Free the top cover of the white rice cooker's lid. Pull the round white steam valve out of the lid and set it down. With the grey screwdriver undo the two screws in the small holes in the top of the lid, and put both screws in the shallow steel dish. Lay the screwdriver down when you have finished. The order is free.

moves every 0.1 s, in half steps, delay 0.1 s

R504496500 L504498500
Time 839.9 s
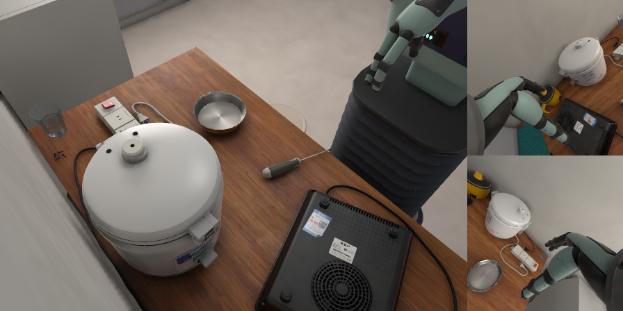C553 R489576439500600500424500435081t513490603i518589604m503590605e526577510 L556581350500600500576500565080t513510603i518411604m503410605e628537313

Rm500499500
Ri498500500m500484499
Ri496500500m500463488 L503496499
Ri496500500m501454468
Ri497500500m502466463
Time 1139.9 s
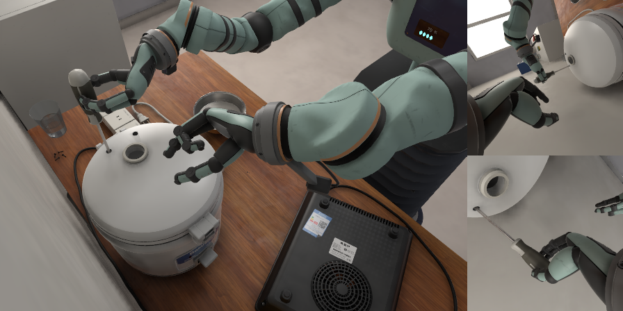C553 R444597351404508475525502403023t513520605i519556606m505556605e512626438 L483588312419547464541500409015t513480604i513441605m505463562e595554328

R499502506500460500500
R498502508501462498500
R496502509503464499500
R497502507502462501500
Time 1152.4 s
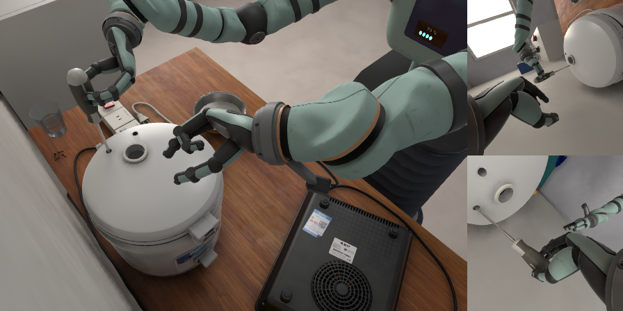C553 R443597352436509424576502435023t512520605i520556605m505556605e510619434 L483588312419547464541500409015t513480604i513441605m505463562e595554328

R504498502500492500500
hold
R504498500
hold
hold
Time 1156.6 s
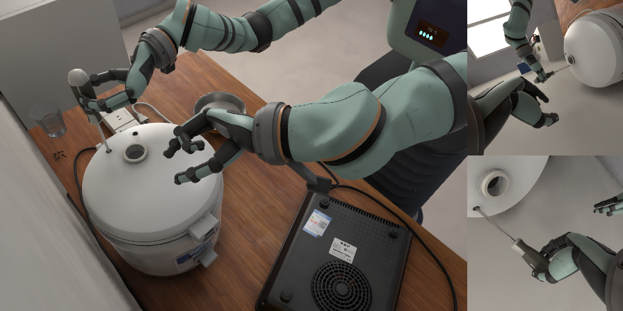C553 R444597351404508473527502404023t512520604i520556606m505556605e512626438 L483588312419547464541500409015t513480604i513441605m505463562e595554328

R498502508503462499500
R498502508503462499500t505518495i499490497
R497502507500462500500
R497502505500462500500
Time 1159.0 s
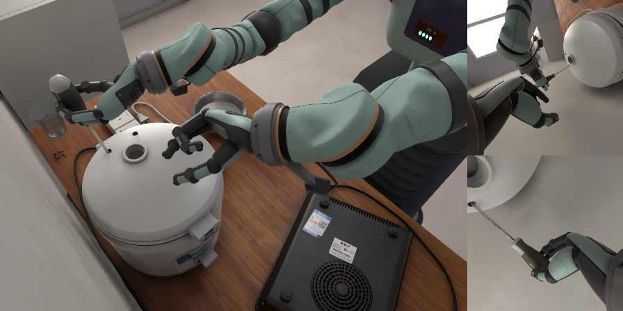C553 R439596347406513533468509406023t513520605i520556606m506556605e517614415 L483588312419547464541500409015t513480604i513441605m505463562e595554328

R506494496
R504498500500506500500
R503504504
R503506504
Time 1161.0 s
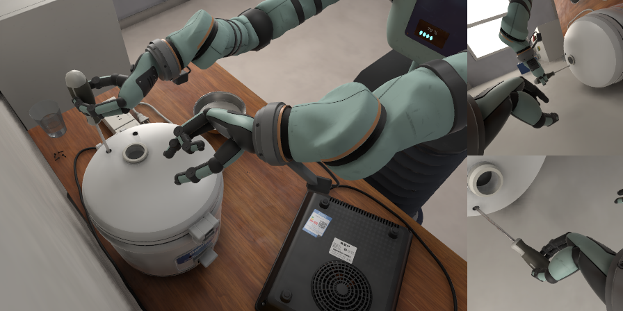C553 R443596350400510498502503400023t513520605i520556606m506556606e512622434 L483588312419547464541500409015t513480604i513441605m505463562e595554328

R500502509500462500500
R498502508501462498500
R499502506501462498500
R499502506501462498500
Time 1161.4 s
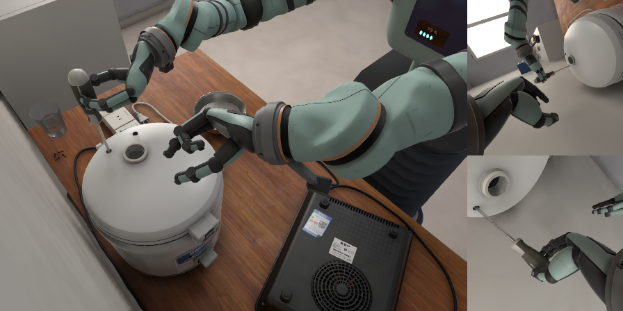C553 R444596351405508471529502404023t513520605i520556606m506556606e506617448 L483588312419547464541500409015t513480604i513441605m505463562e595554328

R498502508503462499500
R496502509501464498500
R495500511501464498500
R499500506500462500500
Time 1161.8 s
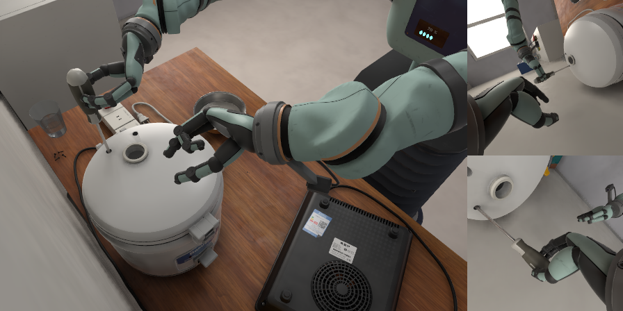C553 R443596352416509446554502416023t513520604i520556606m506556606e502602457 L483588312419547464541500409015t513480604i513441605m505463562e595554328

R501502503500460500500
R499502502500462500500
R498500504500464500500
R501500503500478500500
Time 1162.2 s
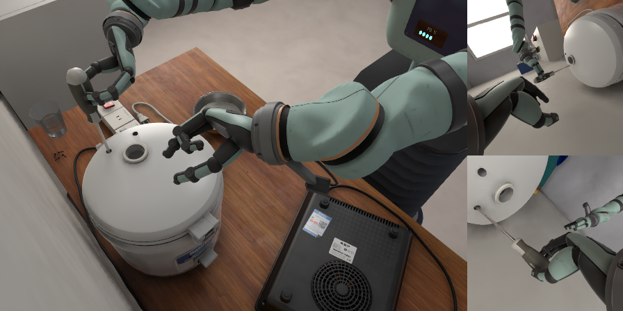C553 R443596352435509425575502434023t513520605i520556606m506556606e503608450 L483588312419547464541500409015t513480604i513441605m505463562e595554328

hold
R504500500500498500500
hold
hold
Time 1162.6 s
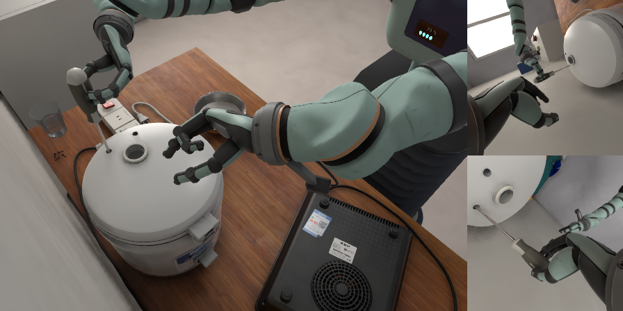C553 R443596352442508419582502442023t513520605i520556606m506556606e503606446 L483588312419547464541500409015t513480604i513441605m505463562e595554328

R503494499
R503488499502504501500
R504488495503524499500
R506492492504544497500
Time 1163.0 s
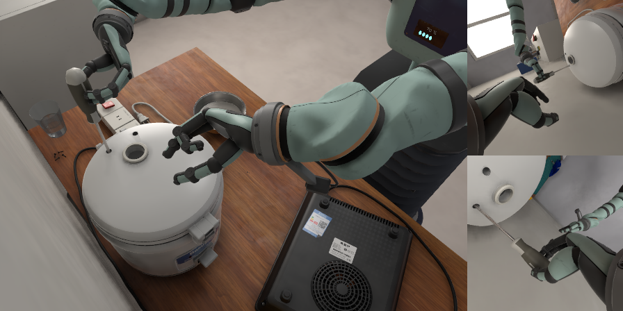C553 R443596352441509420581502441023t514520605i520556606m506556605e503606446 L483588312419547464541500409015t513480604i513441605m505463562e595554328

R508492493504544497500
R507492495503536499500
R505496494503534499500
R506498492503532499500
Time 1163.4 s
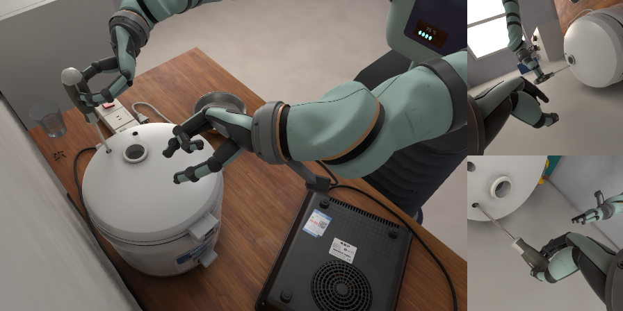C553 R442595351420512442559503419023t515520605i520556606m506556605e502602455 L483588312419547464541500409015t513480604i513441605m505463562e596554328

R509496491503530499500e501510480
R507496486504542500500e511568445
R500496482504566500500t501518495e524586400
R493496483504586502500
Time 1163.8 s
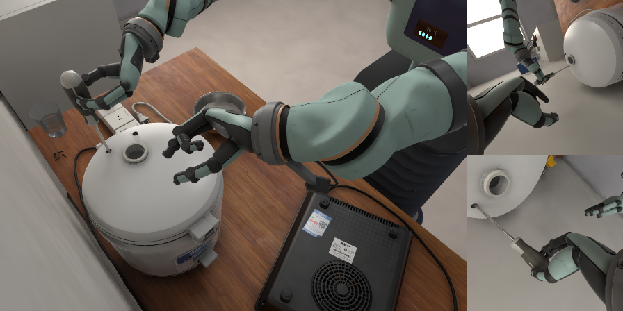C553 R442595349407514465536506407023t515520605i520556606m506556605e502603451 L483588312419547464541500409015t513480604i513441605m505463562e595554328

R493496483505596504500
R496496480505594503500
R499498479505582503500
R502498486505560503500
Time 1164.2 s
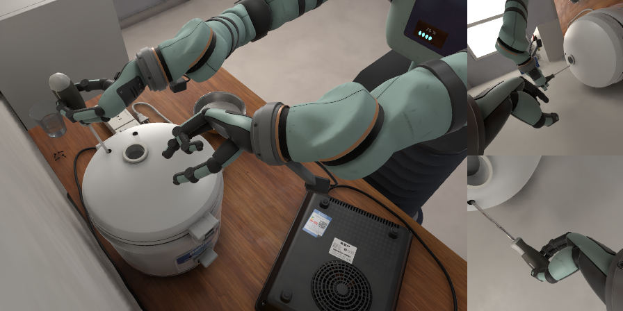C553 R439595348406513530471509405023t513520605i520556606m506556605e512609420 L483588312419547464541500409015t513480604i513441605m505463562e595554328

R506498496504530500500
R505502503
R504506506
R502508505
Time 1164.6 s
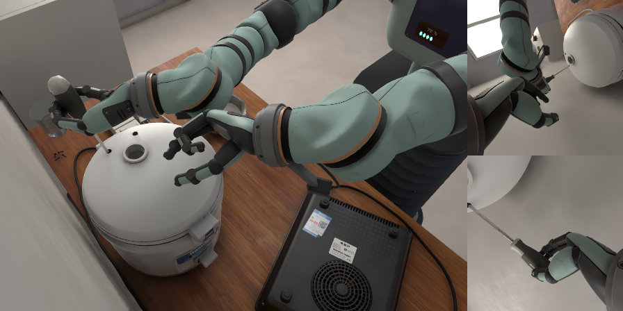C553 R439595346417511555446511417023t513520605i520556606m506556605e520600405 L483588312419547464541500409015t513480604i513441605m505463562e596554328

hold
R504500502502500501500
R505498503
hold
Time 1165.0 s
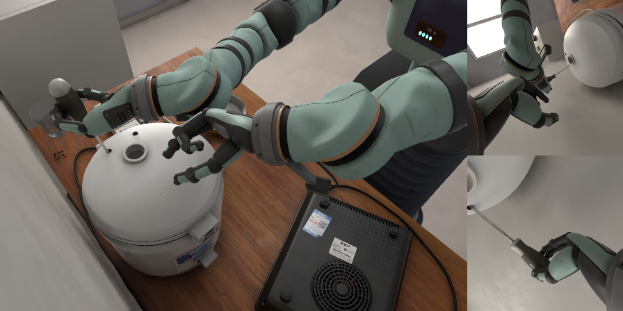C553 R439597346417510555446512417023t513520605i520556606m506556605e520601405 L483588312419547464541500409015t513480604i513441605m505463562e595554328

Rt504518495
hold
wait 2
Re512506484
R504496502e521510479
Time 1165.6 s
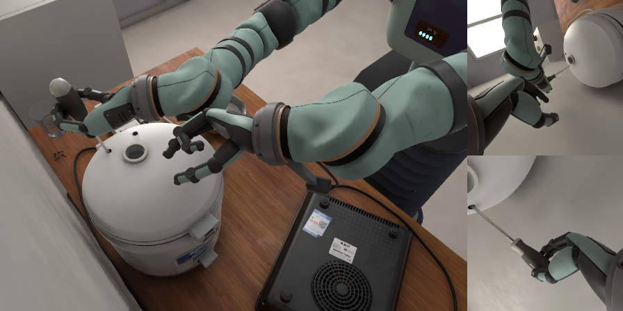C553 R439597346417510555446512417023t513520605i520556606m506556605e520601405 L483588312419547464541500409015t513480604i513441605m505463562e595554328

Re521508479
Re519508483
hold
hold
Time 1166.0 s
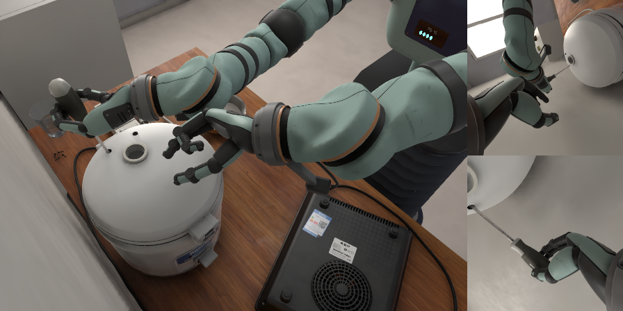C553 R439597346417511555446512417023t513520605i520556606m506556605e524604402 L483588312419547464541500409015t513480604i513441605m505463562e595554328

hold
R503498504
R506498505497500501500
R509500509496496503500
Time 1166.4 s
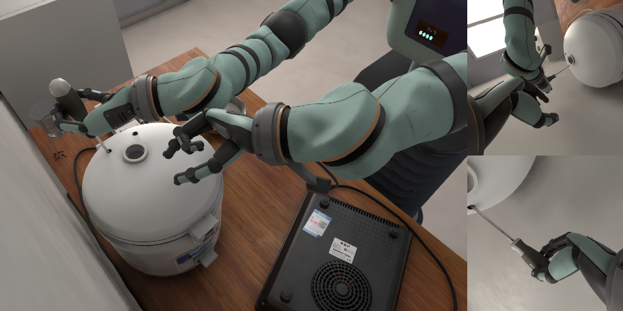C553 R439597346417510555446512417023t513520605i520556606m506556605e525605402 L483588312419547464541500409015t513480604i513441605m505463562e595554328

R510500511496484503500
R511500514495472502500
R508502515496466500500
R508502515496464500500t505518495m499491496
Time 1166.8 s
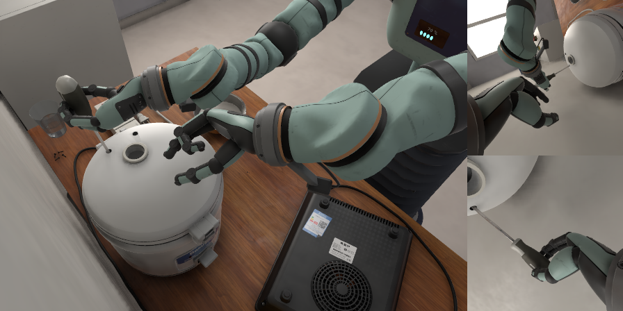C553 R441597348410511542459508409023t513520604i520556606m506556605e523614408 L483588312419547464541500409015t513480604i513441605m505463562e595554328

R508502515495462502500
R507502512496462503500
R507502512496464503500
R506502514496464503500
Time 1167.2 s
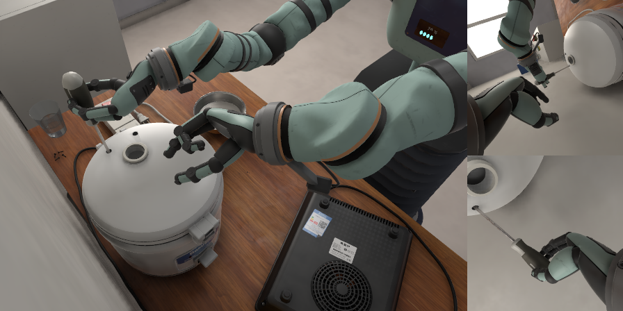C553 R442596349402510515486505401023t513520605i520556606m505556605e518623420 L483588312419547464541500409015t513480604i513441605m505463562e595554328

R506502514496462503500
R505504513497462501500
R502502510500462500500
R501502507500462500500
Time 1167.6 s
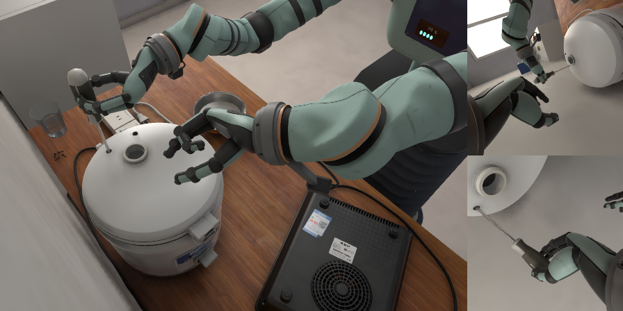C553 R444596351401509487513502401023t513520605i520556606m505556605e513626434 L483588312419547464541500409015t513480604i513441605m505463562e595554328

R498502508500462500500
R499502506501462498500
R499502506501462498500
R498502508501462498500
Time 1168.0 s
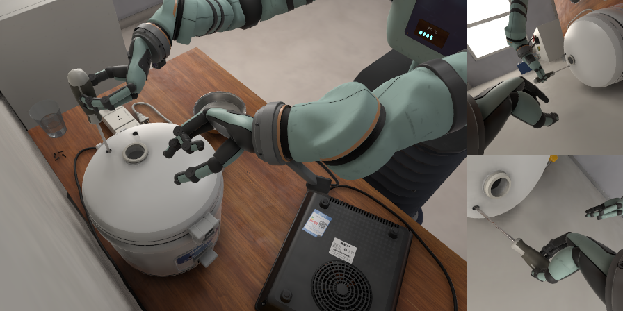C553 R444596351409508460540502408023t513520605i520556606m505556605e507618447 L483588312419547464541500409015t513480604i513441605m505463562e595554328

R496502509501462498500
R496502509501462498500
R498502504500462500500
R499502502500462500500
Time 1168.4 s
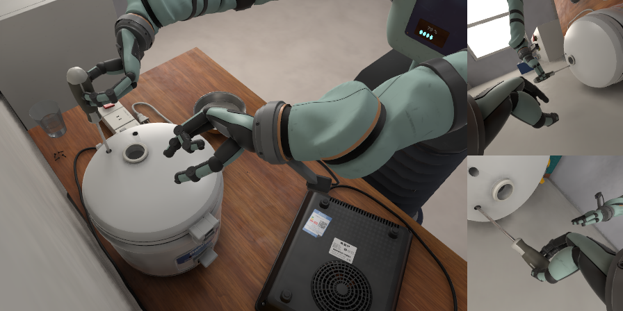C553 R443596352423509437563502423023t513520605i520556606m505556605e504610453 L483588312419547464541500409015t513480604i513441605m505463562e595554328

R498500504500462500500
R500500504500466500500
R502500501500480500500
hold
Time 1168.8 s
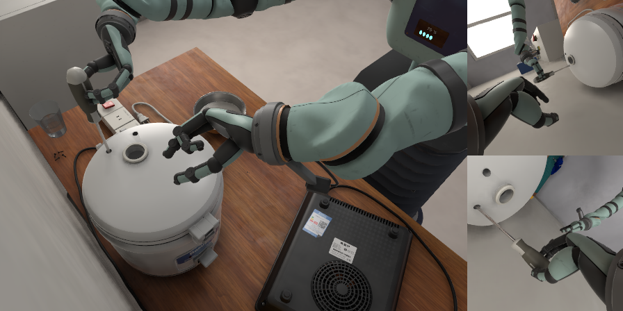C553 R443596352441508420581502441023t513520605i520556606m505556605e504609445 L483588312419547464541500409015t513480604i513441605m505463562e595554328

hold
hold
R504494502
R504488500502502501500
R503490495503522499500
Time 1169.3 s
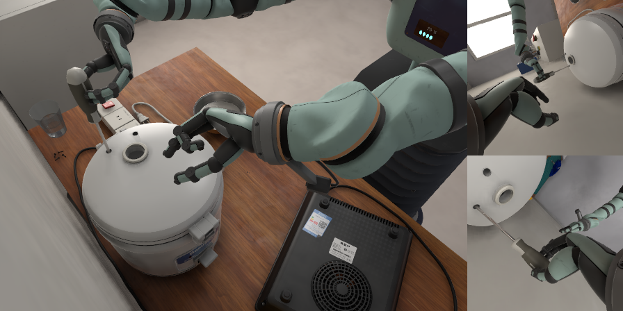C553 R443596352442509419581502442023t514520605i520556606m505556605e504608444 L483588312419547464541500409015t513480604i513441605m505463562e595554328

R504492491504544495500
R509492491504550497500
R509494491503548499500t502518495m499493497
R507496490503546499500
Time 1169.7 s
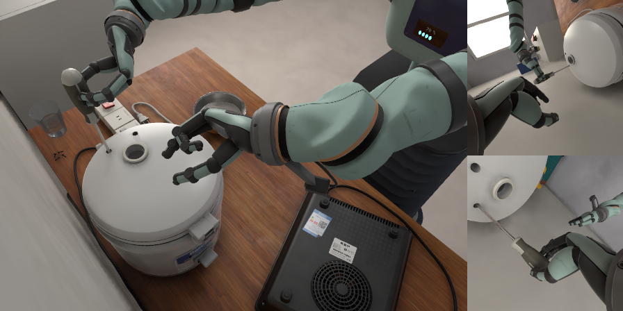C553 R442595351423512438563503422023t515520605i520556606m506555605e503608451 L483588312419547464541500409015t513480604i513441605m505463562e595554328

R507496486504546500500
R505496480504560500500
R498496481504576502500
R493494483504588502500
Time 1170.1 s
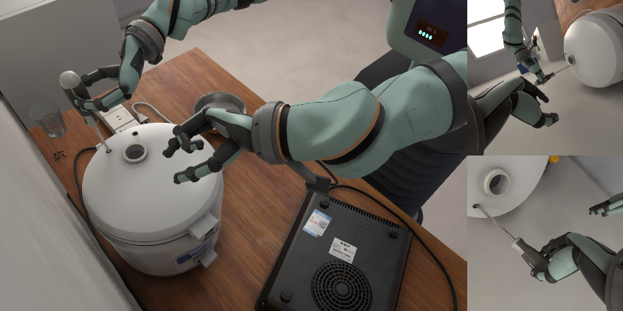C553 R442596349405514472529506405023t514520605i520556606m505555605e504608446 L483588312419547464541500409015t513480604i513441605m505463562e595554328

R494494480504592502500
R497496479505586504500t502518495m500493498
R500496482506576505500
R505494489505550503500
